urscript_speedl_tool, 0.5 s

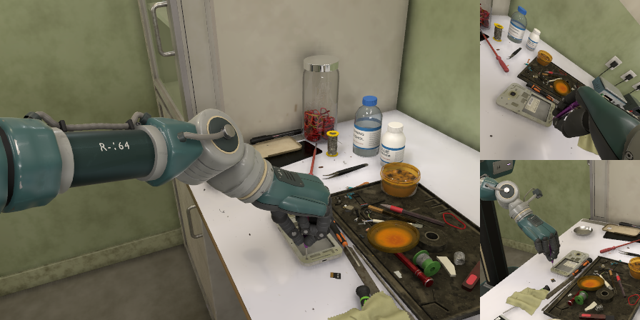R 62 391 462, 11 99 7, 97 -13 21, 0, tips 15 40 124, 24 56 126, 6 51 124, -10 41 61, -21 40 55. Camera 447, -4 49 87, 100 8 0

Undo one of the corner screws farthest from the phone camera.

speedl(in_tool([-0.005, 0.003, -0.001, 0.03, 0.10, -0.77]), a=5)
rq_move(255)
set_thumb([0.000, 0.000, 0.000])
set_index([0.000, 0.000, 0.000])
set_middle([0.000, 0.000, 0.000])
set_ring([0.000, 0.000, 0.000])
set_little([0.000, 0.000, 0.000])
